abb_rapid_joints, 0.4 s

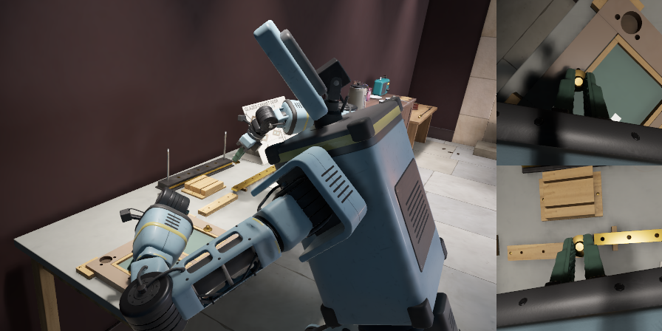R joints 122 65 -95 115 -113 67 51, 561 -312 167, 52 5 -85, 9 -100 0, 12. L joints 70 58 -52 128 -140 97 82, 476 316 67, 42 21 -88, 44 -90 0, 12. Torso joints 392. Base. Camera -180 935 707, 45 -81 -37, -86 -51 8
T_ROB_R: MoveAbsJ [122.0,64.7,-94.6,115.5,-112.8,67.1,51.0], vmax, fine, tool0;
T_ROB_R: g_MoveTo 12.4;
T_ROB_L: MoveAbsJ [69.6,57.6,-51.6,127.7,-140.0,97.5,81.6], vmax, fine, tool0;
T_ROB_L: g_MoveTo 12.4;
Set_torso [392.0];
Set_base [0.0,0.0,0.0];

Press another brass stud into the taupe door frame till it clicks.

T_ROB_R: MoveAbsJ [121.9,64.7,-94.6,115.4,-112.8,67.1,51.0], vmax, fine, tool0;
T_ROB_R: g_MoveTo 0.0;
T_ROB_L: MoveAbsJ [69.3,57.4,-53.5,124.1,-142.1,93.6,80.9], vmax, fine, tool0;
T_ROB_L: g_MoveTo 0.0;
